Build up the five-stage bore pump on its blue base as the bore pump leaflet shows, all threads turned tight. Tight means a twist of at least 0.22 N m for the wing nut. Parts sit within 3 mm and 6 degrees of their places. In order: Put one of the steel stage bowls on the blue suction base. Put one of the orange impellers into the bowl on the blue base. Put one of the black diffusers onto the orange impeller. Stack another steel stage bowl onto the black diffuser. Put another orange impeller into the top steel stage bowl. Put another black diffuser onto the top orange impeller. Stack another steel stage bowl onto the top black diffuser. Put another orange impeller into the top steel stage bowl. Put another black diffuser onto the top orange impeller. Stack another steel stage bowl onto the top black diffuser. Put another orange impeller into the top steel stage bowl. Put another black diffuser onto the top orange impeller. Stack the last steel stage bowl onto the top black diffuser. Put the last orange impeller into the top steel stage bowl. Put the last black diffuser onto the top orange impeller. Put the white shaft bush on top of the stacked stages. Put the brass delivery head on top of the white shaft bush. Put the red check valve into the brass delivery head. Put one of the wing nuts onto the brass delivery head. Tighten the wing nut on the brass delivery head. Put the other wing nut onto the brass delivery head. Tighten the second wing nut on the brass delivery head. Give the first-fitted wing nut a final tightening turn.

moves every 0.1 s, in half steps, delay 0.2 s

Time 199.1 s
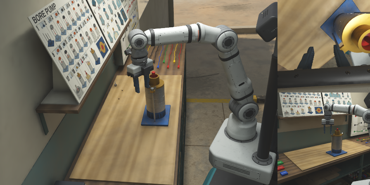C531 R485667538501600500576499565044e577621554

R522500479
R511498488
hold
hold
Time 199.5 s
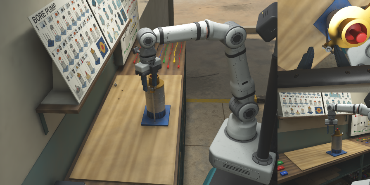C531 R494667538500600501576499565044e585619555

R500480500
R503460503500502500500
R511450522501514502500
R520452543505526503503
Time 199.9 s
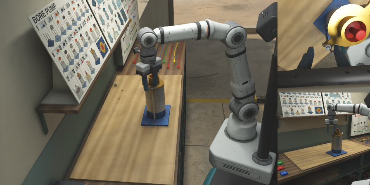C531 R494666538500600501576499565044e585619555

R521460560507534505500
R513472567508538504500
R503488573508544504500
R499500571510546502500
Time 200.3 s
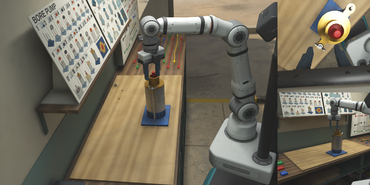C531 R497656545498600504585500552047e588618556

R501508564508548501500
R500514557508548501500
R504518549508548501500
R510518541508548501500
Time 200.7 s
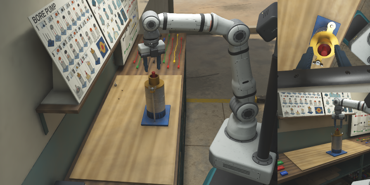C531 R498655560499599510598499521047e589618558

R515518534508548501500
R517518533509548498500
R517518530509548498500
R516518529507548496500
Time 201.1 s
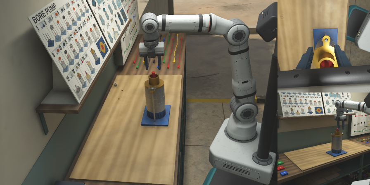C531 R500659569503599516599500486047e590618559

R517516527507548496500
R517516527506548495500
R518516524506548495500
R516516526506548495500
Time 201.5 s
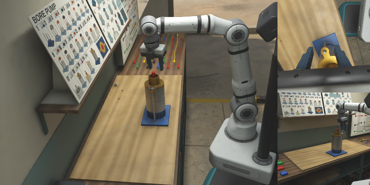C531 R503662575511598519588500452047e589618560

R516516526506548495500
R516516526505548493500
R518516524505548493500
R515516524505548493500
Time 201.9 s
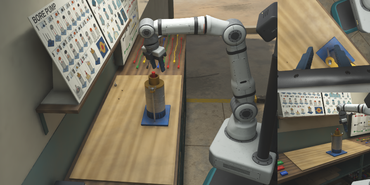C531 R507666581521596518566500425047e587618561

R513516523502548493500
R513516523502548493500
R513516523502548493500
R513514523502548493500
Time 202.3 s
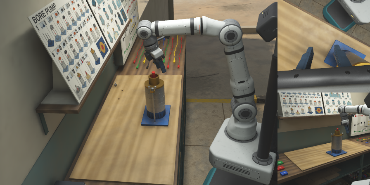C531 R510669586530595511536500407047e584619563

R513516523501548492500
R513516523499548493500
R513516523499548493500
R511514522499548493500
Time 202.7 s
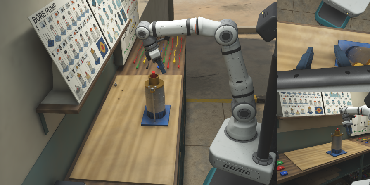C531 R513673591538593500501500400047e581620566

R507516521498548494500
R505516519498548494500
R504516517498548494500
R498516517496548493500
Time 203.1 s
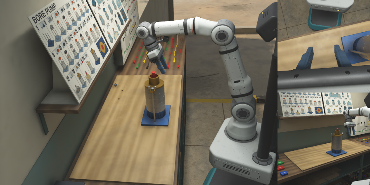C531 R515676595539591486466500406047e579621570

R490516519495548494500
R482516520496548495500
R474516519496548495500
R468516521495548497500
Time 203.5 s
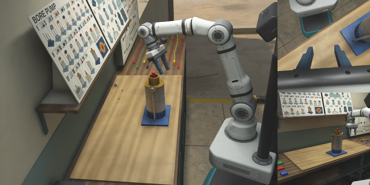C531 R515680599536588470435500424047e577622575

R461518525492548496500
R458518524492548496500
R454518525493548498500
R452518527493548498500
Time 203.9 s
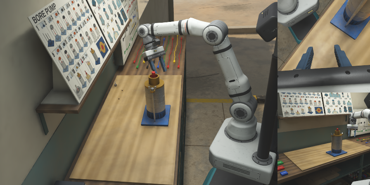C531 R508683604525586455413500451047e572625581

R449518529494548499500
R446518532494548499500
R444518533494548499500
R443518534493548501500
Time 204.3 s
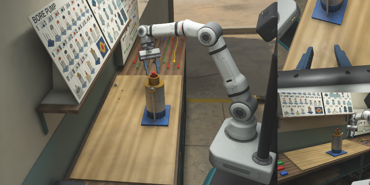C531 R498688609509583445401500484047e568629587

R441518533494548502500
R441516533494550502500
R440514531494550502500
R440514531495548504500
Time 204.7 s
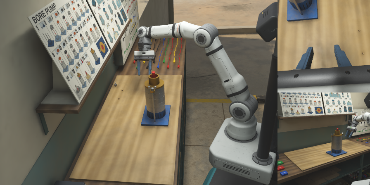C531 R486691616489580442402501519047e565632593

R440514531495548504500
R441514533495550504500
R441514533497550505500
R441512533497548505500
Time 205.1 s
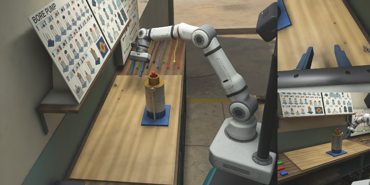C531 R473695623467578446415500553047e563634596

R440512531497548505500
R440514534497548505500
R441514533498550507500
R441516533499550506500
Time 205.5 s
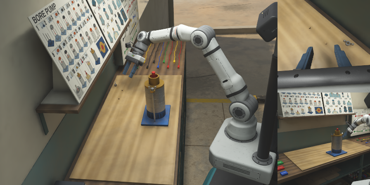C531 R460698630448575459439500579047e562635596

R440524531499546506500
R442534527499542506500
R459540516500526503500
R477536503501510502500
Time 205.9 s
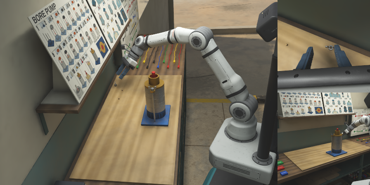C531 R448701637434572479470500595047e559636595

R492522499
hold
R500500497
hold
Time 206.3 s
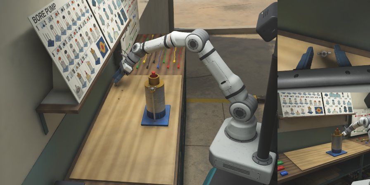C531 R442709639431571487481500598047e555639595

R500502500
R502512499500502500500
R503522497500504500500
R502526499
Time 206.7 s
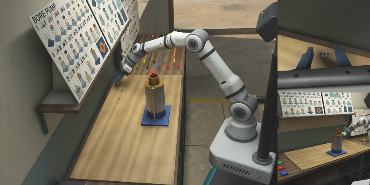C531 R442709639431571487481499598047e555639595

R500522500500502500460
R500514500500500500460
R502504499500500500460
R500498500500500500464
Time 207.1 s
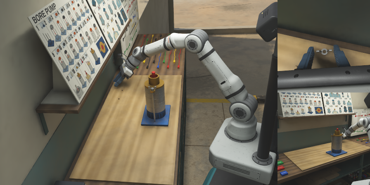C531 R442714639431571489483500599040e555639595

R500496500
R502480499
R509460492500498500500
R525444474500492500500
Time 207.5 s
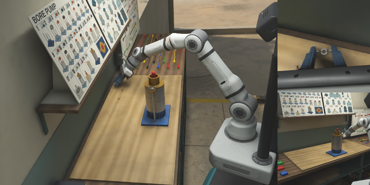C531 R442714639431571488483500599035e554639596

R543438452500482500500
R557436435500472500500
R567438427500464500500
R570440424500456500500
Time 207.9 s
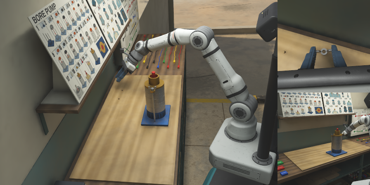C531 R448702632432571483475499597035e560634592

R571440423499452498500
R573442422499448498500
R573442419499446498500
R573442419499444498500
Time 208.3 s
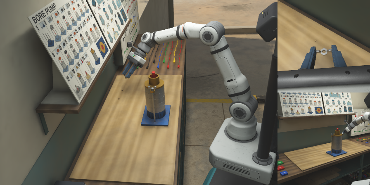C531 R463690616440571463446499584035e571627585

R574442421499444498500
R573442422500444500500
R573440422500446500500
R573442422499450498500
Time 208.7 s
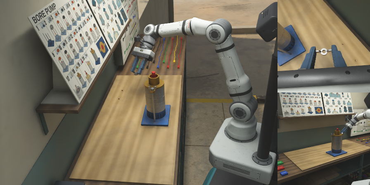C531 R478677599459571443418500558035e577623580

R573444422499456498500
R568450426499464498500
R562458434499472498500
R546478452497482500500
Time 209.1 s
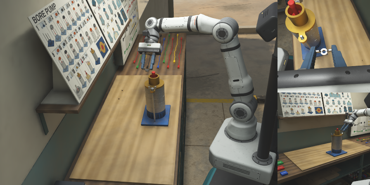C531 R493666583481571433404500527035e583620574

R530496470498490501500
R514504486
hold
hold
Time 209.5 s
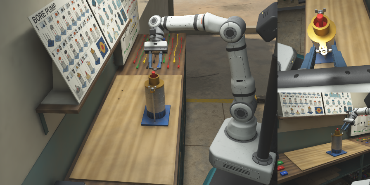C531 R502662574488571430401500516035e590618569

hold
R498502491
R498506481
R496506480
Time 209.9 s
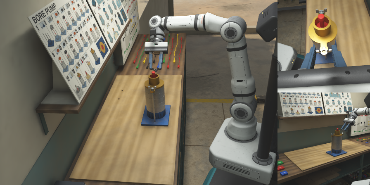C531 R502662574488571430401500516035e590618569

R497506484
R498508491
R500510497
R500510500
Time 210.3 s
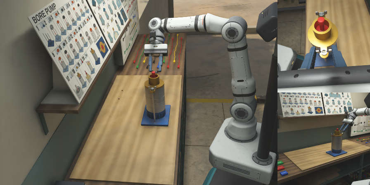C531 R501664570488571430401500516035e591618568

R500514500
hold
hold
hold
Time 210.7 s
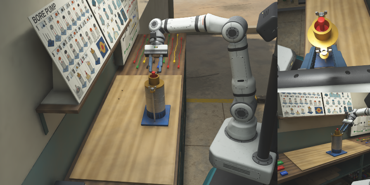C531 R501664570487570430401499516035e591618568

hold
R500510500
R498508501
hold
R501506502
hold
R502504499
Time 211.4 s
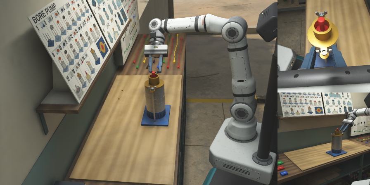C531 R501664570488570430401499516035e591618568

hold
R502506499
hold
R499506498
R497504497
R497506500
